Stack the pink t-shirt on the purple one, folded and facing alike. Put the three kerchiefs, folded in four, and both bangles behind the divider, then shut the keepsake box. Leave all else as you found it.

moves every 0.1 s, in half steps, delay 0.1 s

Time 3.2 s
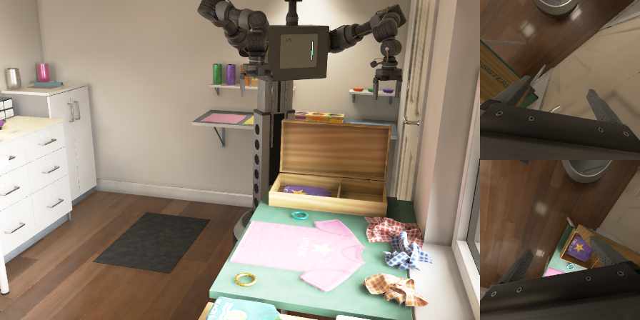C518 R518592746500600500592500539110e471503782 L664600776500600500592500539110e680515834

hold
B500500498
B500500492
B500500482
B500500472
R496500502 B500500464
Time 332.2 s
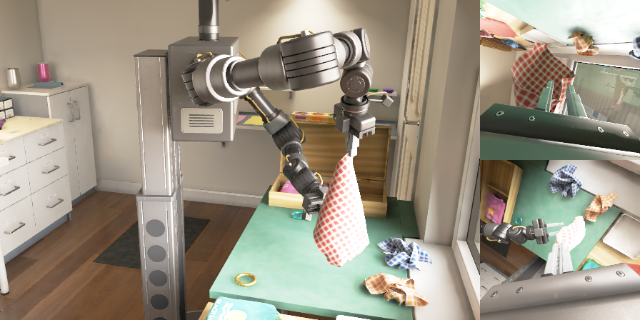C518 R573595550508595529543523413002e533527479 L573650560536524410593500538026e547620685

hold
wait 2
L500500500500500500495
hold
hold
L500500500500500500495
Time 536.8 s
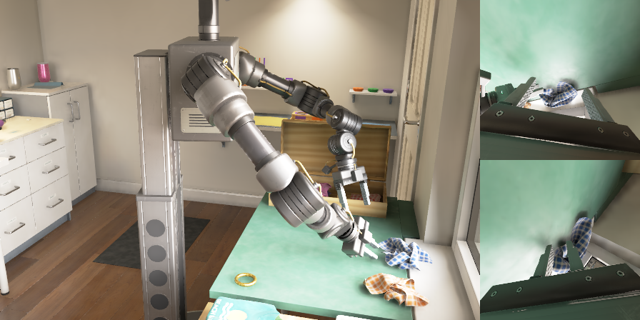C518 R606683578571564530529435570026e533608504 L598661614522591466584500555090e570588698

R515500508
R513500508
R511502505
R511502505
R510502503
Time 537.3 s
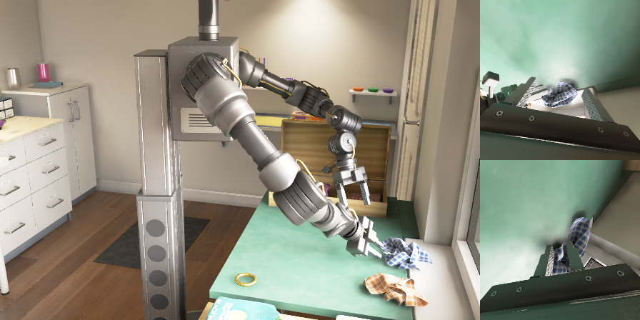C518 R609683580571564530529435570026e535608507 L597661614522591466584500554090e570588698

R508502503
hold
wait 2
R506502503
R509502505
R511502505
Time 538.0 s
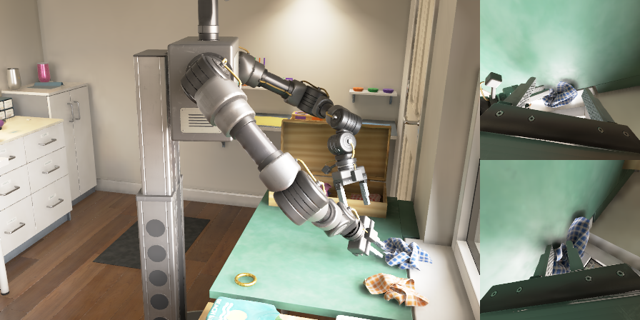C518 R610683581571564530529435570026e536609508 L597661614522591466584500554090e570588698

R508500503
R506494501e508494501
R504490500e508490497
R502486500
R500488500
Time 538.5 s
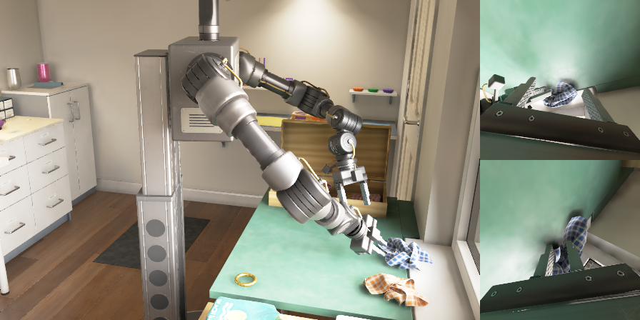C518 R612682581571564530529435570026e537607508 L598662614522591466584500555090e570588698

R500490500
hold
hold
hold
R500500500500502500495
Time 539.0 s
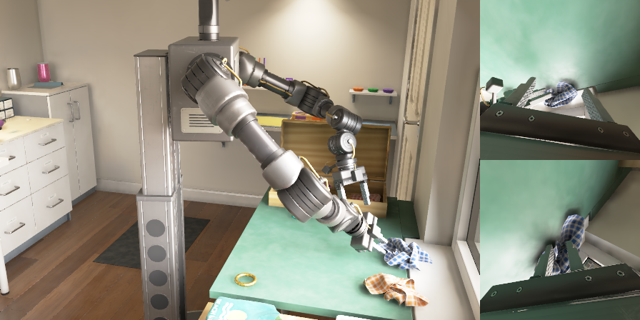C518 R612680581571564530529435570026e537607508 L598661614522591466584500555090e570588698

hold
R500500502500500500495
hold
R500500500500500500495
hold
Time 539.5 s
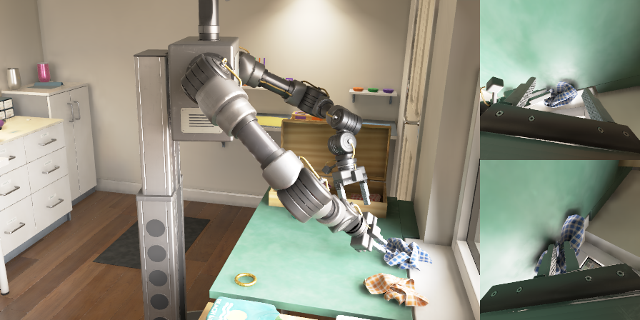C518 R612680582571564530529435570012e537607508 L598661614522591466584500555090e570588698

R500500500500500500497
hold
R500500500500500500497
hold
R500498500500500500497
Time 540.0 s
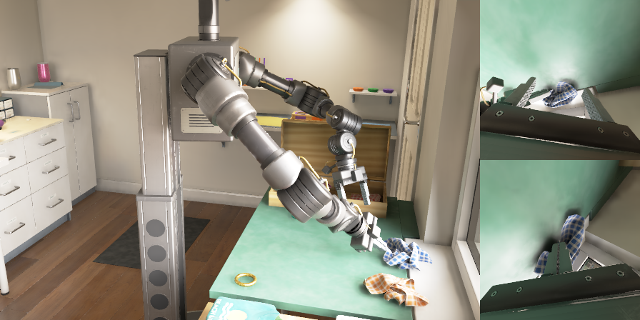C518 R612680581571564530530435570002e537607508 L598661614522591466584500554090e570588698

hold
hold
R498500500500500500505
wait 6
R500498500 L500500500500500500460
R500496500498498502500 L498498500500500500460
R500486498494496501500 L496496500500502500460
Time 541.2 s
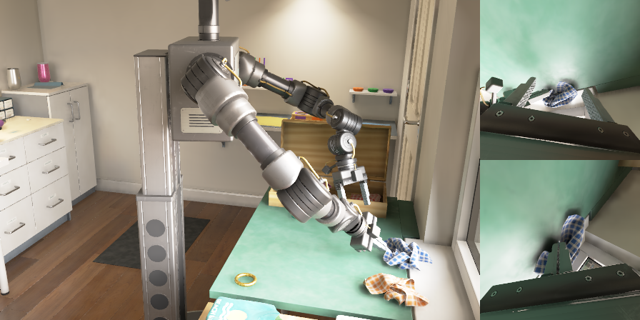C518 R612680581571564530530435570002e537607508 L598662614522591466584500555088e570588698

R498478496492492503500 L492494499500502500460
R495466491487490505500 L488492501502504500464
R495454489481486506500 L484490500502506500500
R493448489479484506500e527448479 L484488498502508500500
R493444489477482505500 L482490498502506502500
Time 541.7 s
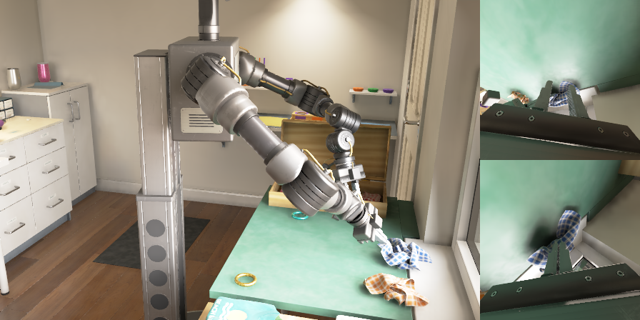C518 R611672580566570528525445579002e540601504 L595660614521592466586500551030e570587698

R493446487477482507500 L482488500502506502500
R493446487477480507500 L480488500502506502500
R491444489479480506500 L480488498502508500500
R489446491479478506500 L479490493502508500500
R487446490481474506500e525442495 L479488489500506500500
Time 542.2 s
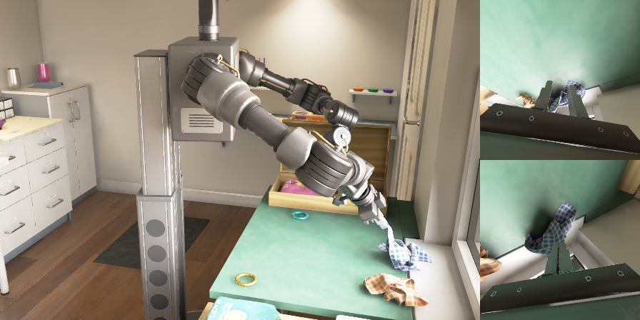C518 R609658577558577525512461591002e546588500 L590657614518592466589500546030e571586698

R487448490481472506500e523440493 L479488489500506500500
R485448492483470506500e519444492 L479490487498506500500
R483450494485468506500e515448492 L478490485498506500500
R483450494485468504500e511448489 L476490485498506500500
R481450494485468504500 L478490485
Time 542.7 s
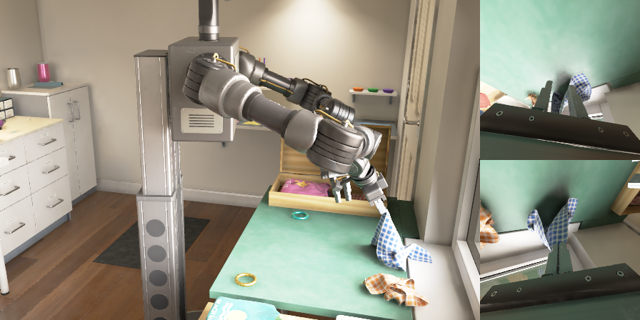C518 R606645575548583526489476596002e551574498 L585654611516592465591500542030e571586696

R481450494485468504500 L478490485500506500500
R483450492485468506500 L478490485498506500500
R483450492485468506500 L479490487498506500500
R483450492485468504500 L478492485498504500500
R481450492485470504500 L478490483496504498500
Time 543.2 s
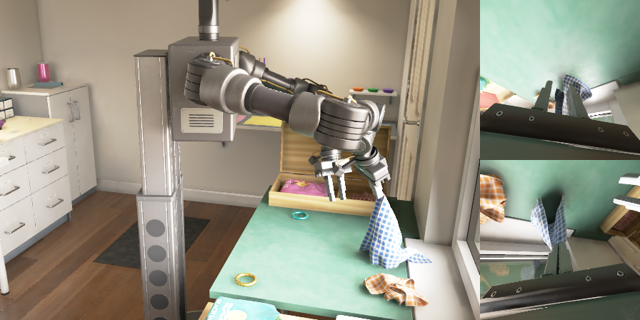C518 R601632573537589528463487592002e553562497 L579652607515592463593500537030e572585694

R479450487487468505500 L476490479494506497500
R476452485490468503500 L477490475492506497500
R474454479490468501500 L477490471490504497500
R471456476492466501500e484460478 L478490467486504496500
R471458472492466503500e482458480 L478492465486502496500
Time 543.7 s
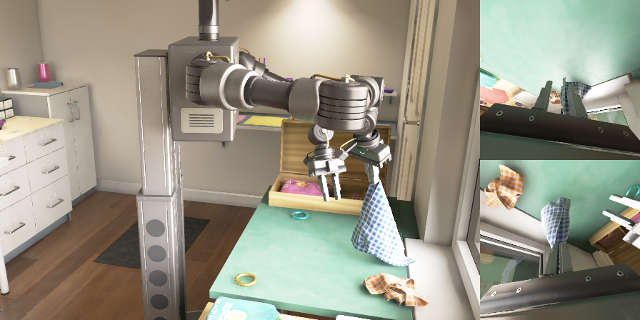C518 R594619568527592528437495577002e551549493 L573649600516588455594500533030e571588692

R469456472492466503500 L478492463485502494500
R469456472492466501500 L476490463483504494500
R469456472494468501500e476460479 L478490465483504494500
R471458470494468501500e473450477 L480492463483502494500
R473462471494470501500e474454481 L480494463481502494500
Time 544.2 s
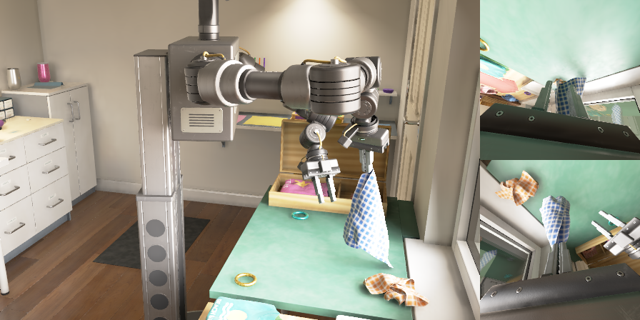C518 R587608560518594528417499556002e546538488 L568647591519580443595500531030e568595692

R473468471494472501500 L482494466479502493500
R475474471496476502500e474472481 L484496468475500491500
R477480469498480502500e472470483 L486498468471498491500
R479484469498482502500 L487500470467496490500
R479488469498482500500 L489500473467496490500
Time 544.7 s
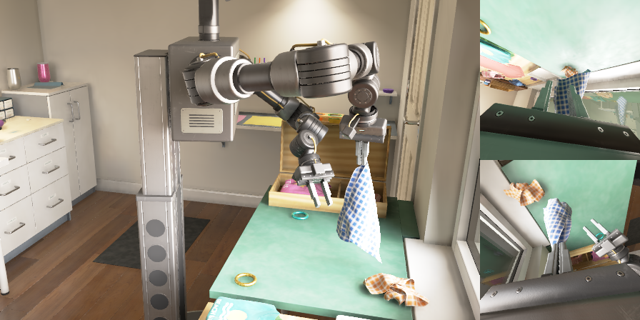C518 R581602553512595528408500539002e540532484 L564646583523566429595500531030e561605696

R481488470498484500500 L491500475467496488500
R483490472498486500500 L493500477469496488500e442552517
R487492476500488502500 L494500481475496491500e452540511
R490494483500492502500 L496498485481498494500
R495496491500496500500 L499498492487498494500
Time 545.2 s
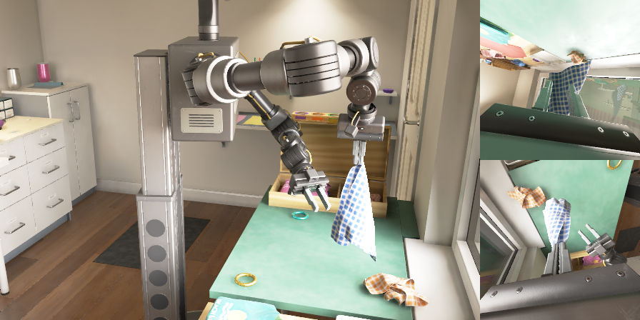C518 R577600546508595529404500527002e534530479 L562646577530545416594500534030e546619701

R498498496
R500500500500498500500 L498500500
R500500500
hold
hold
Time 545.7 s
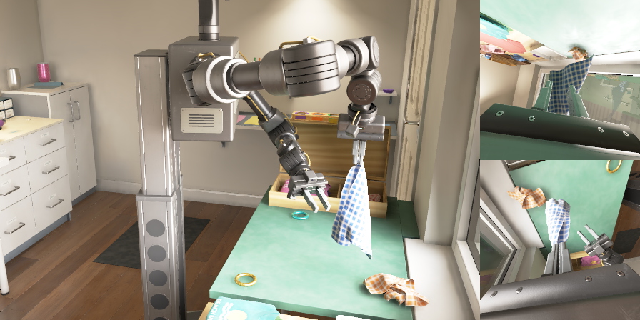C518 R577599546507596529403500525002e533530479 L562646576532541414594500535030e543622701

L500500500
hold
hold
hold
hold
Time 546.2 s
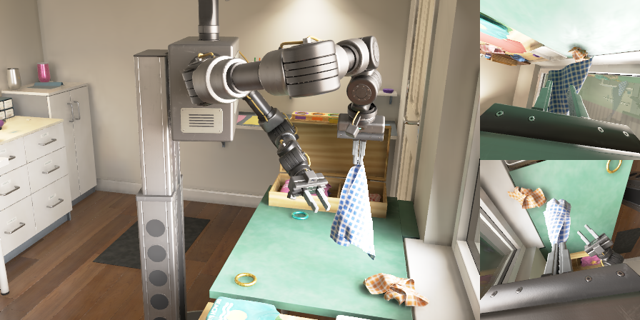C518 R577599546507596529403500525002e533530478 L562646576532541414594500535030e543622701

hold
hold
hold
hold
hold
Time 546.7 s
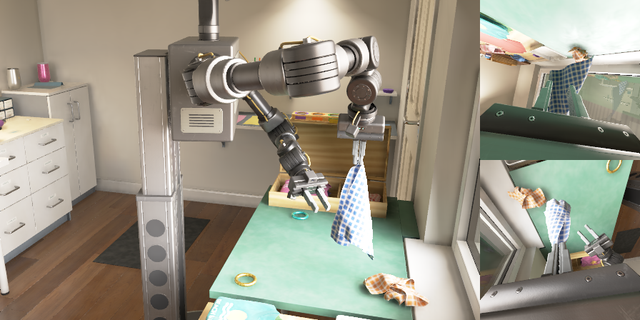C518 R577599546507596529403500525002e533530478 L562646576532541414594500535030e543622701

hold
hold
hold
hold
hold
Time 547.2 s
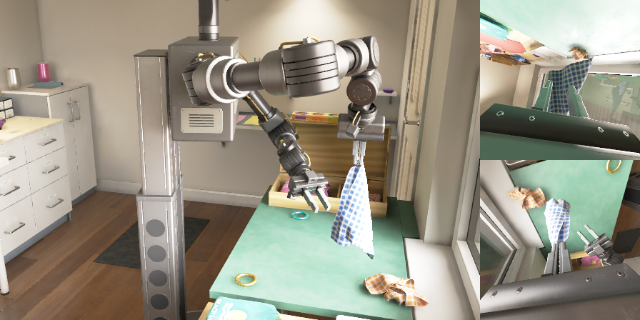C518 R577599546507596529403500525002e533530478 L562646576532541414594500535030e543622701

hold
hold
hold
hold
hold
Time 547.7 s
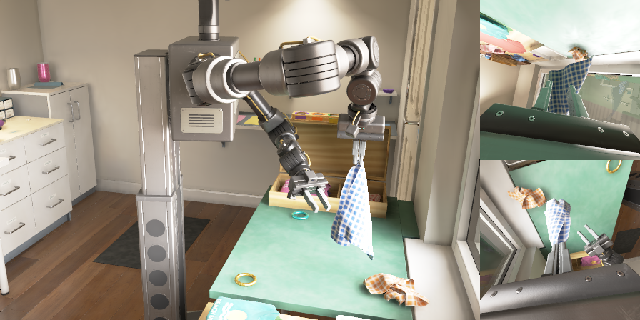C518 R577599546507596529403500525002e533530478 L562646576532541414594500535030e543622701

hold
hold
L500500500500500500494
L500500496
L499502492498498500500
L498506480496496500500
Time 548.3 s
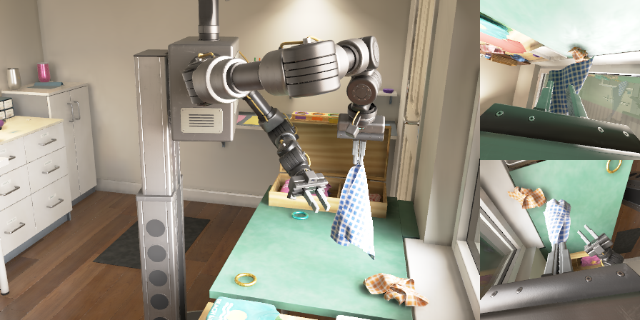C518 R577599546507596529403500525002e533530478 L562646576532541414594500535024e543622701

L498508468494494497500
L497510457492492497500
L496512451492490497500
L496514451492488497500
L498514451491488495500
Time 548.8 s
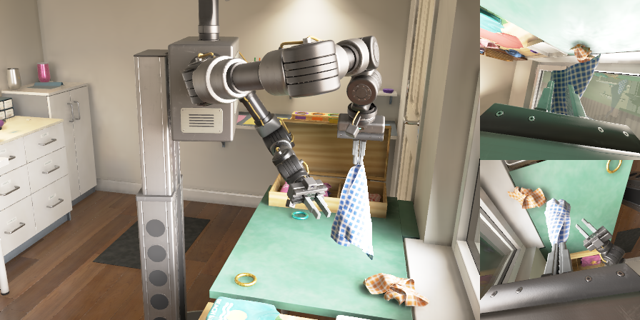C518 R577599546507596529403500525002e533530478 L561648567537536414592500540024e537627692

L497514453491490495500e472518446
L497512455492490497500
L501510460494492497500
L502510466496494498500
L507508473
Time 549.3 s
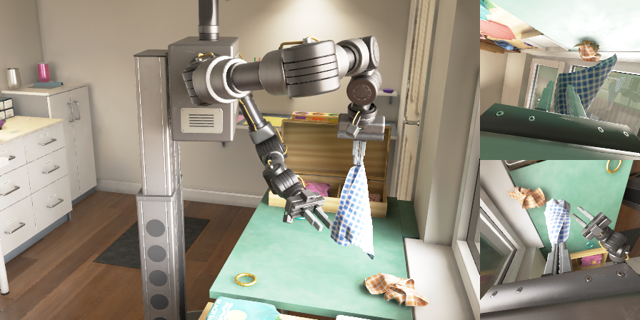C518 R577599546507596529403500525002e533530478 L561652555546529416588500548024e530632678

L509506477
L512506481
L510506481
L510506483
L510504485
